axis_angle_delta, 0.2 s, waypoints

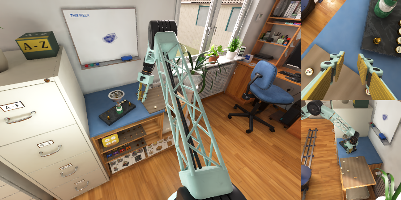R 893 -270 96, -9 31 -95, 93 37 3, 37. Base. Camera 53 164 817, 67 -42 -62, -54 -84 0

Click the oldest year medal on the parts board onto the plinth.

position: -3.0 -5.5 -0.4; rotation: 0.08 0.02 -1.00 8.5
base: 0.0 0.0 -0.1
